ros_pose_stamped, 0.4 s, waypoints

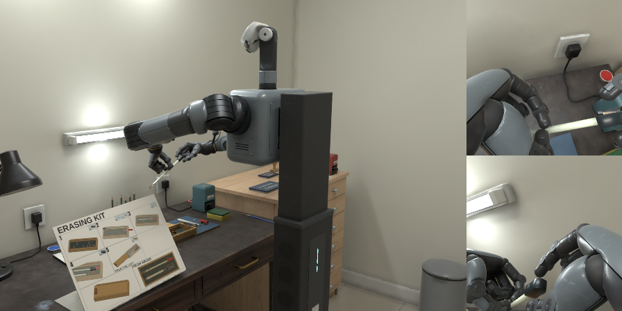R 611 -114 294, 12 85 -50, 98 -3 19, 16, tips 17 24 124, 25 68 125, 6 44 75, -13 41 66. L 617 -42 245, -34 -58 -74, -90 -3 43, 0, tips 16 -37 107, 24 -52 109, 6 -45 64, -14 -43 57. Base. Camera -901 1301 696, 64 -75 -19, -76 -65 0
right_pose: {position: {x: 0.6111, y: -0.1143, z: 0.2938}, orientation: {x: -0.588, y: -0.638, z: -0.410, w: 0.282}}
right_gripper: {position: 0.0157}
right_thumb: {thumb_x: 0.0168, thumb_y: 0.0237, thumb_z: 0.1239}
right_index: {index_x: 0.0254, index_y: 0.0681, index_z: 0.1254}
right_middle: {middle_x: 0.0056, middle_y: 0.0437, middle_z: 0.0747}
right_ring: {ring_x: -0.0131, ring_y: 0.0405, ring_z: 0.0665}
left_pose: {position: {x: 0.6165, y: -0.0419, z: 0.2454}, orientation: {x: 0.715, y: -0.600, z: 0.061, w: 0.353}}
left_gripper: {position: 0.0000}
left_thumb: {thumb_x: 0.0164, thumb_y: -0.0370, thumb_z: 0.1072}
left_index: {index_x: 0.0243, index_y: -0.0518, index_z: 0.1091}
left_middle: {middle_x: 0.0056, middle_y: -0.0446, middle_z: 0.0636}
left_ring: {ring_x: -0.0135, ring_y: -0.0428, ring_z: 0.0569}
base: {forward: 0.0000, left: 0.0000, turn_left: 0.000}

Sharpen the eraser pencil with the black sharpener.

right_pose: {position: {x: 0.6113, y: -0.1146, z: 0.2953}, orientation: {x: -0.596, y: -0.638, z: -0.401, w: 0.278}}
right_gripper: {position: 0.0064}
right_thumb: {thumb_x: 0.0168, thumb_y: 0.0296, thumb_z: 0.1236}
right_index: {index_x: 0.0252, index_y: 0.0611, index_z: 0.1250}
right_middle: {middle_x: 0.0056, middle_y: 0.0437, middle_z: 0.0748}
right_ring: {ring_x: -0.0132, ring_y: 0.0406, ring_z: 0.0665}
left_pose: {position: {x: 0.6165, y: -0.0418, z: 0.2455}, orientation: {x: 0.715, y: -0.600, z: 0.061, w: 0.353}}
left_thumb: {thumb_x: 0.0203, thumb_y: -0.0498, thumb_z: 0.1003}
left_index: {index_x: 0.0234, index_y: -0.0378, index_z: 0.0981}
left_middle: {middle_x: 0.0056, middle_y: -0.0447, middle_z: 0.0635}
left_ring: {ring_x: -0.0135, ring_y: -0.0428, ring_z: 0.0568}
base: {forward: 0.0001, left: -0.0001, turn_left: 0.000}
